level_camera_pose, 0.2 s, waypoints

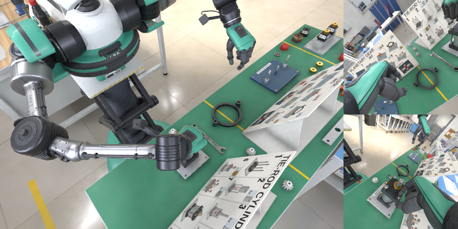R -7 580 309, -12 99 10, 62 0 78, 6, tips 15 32 125, 15 62 125, 7 43 74, -10 40 66, -21 39 60. L 193 520 607, 1 100 -1, -58 1 81, 11, tips 15 -28 124, 15 -65 125, 6 -43 74, -10 -40 66, -22 -39 59. Base. Camera 733, -6 80 60, 100 8 0
R498645327488599510562500578006t500500500i500500500m500500500r500500500l500500500 L548630402501600499442501581011t500500500i500500500m500500500r500500500l500500500 B500500500

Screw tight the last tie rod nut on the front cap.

R498645327487599509559500581000t500506500i500498500 Lm500500499
